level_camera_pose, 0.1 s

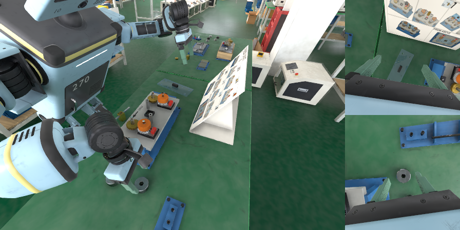R -91 466 208, 26 96 -6, -23 0 -97, 68. L 91 337 788, 29 95 -11, -35 0 -94, 110. Base. Camera 533, 2 69 72, 100 -2 0
R477617302526596494477500403068 L523584447529595489465500406110 B500500500

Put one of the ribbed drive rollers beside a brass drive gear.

R477623302526596494477500403068
